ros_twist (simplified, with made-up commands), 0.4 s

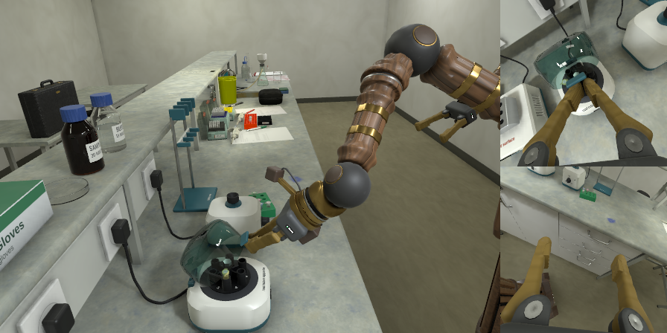R 375 -50 189, 46 74 -49, 85 -52 2, 100. L 398 679 151, 66 37 -65, 46 -89 -4, 2. Camera 2 1026 533, 69 -61 -40, -68 -74 -5

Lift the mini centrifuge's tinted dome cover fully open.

right_twist: {linear: {x: 0.000, y: 0.000, z: 0.000}, angular: {x: 0.00, y: 0.00, z: 0.00}}
right_gripper: {position: 0.100}
left_twist: {linear: {x: 0.101, y: 0.100, z: 0.095}, angular: {x: -0.02, y: -0.11, z: 0.24}}
left_gripper: {position: 0.006}
